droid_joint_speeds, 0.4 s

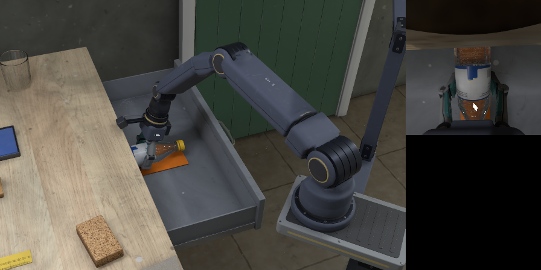R joints 30 75 9 64 14 37 -84, 639 -179 761, 21 22 -95, 71 -71 -1, 60. Camera 42 860 1931, 28 -69 -67, -92 -40 3

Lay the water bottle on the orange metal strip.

[-0.02, 0.07, 0.01, -0.07, 0.00, -0.01, 0.01, 0.47]
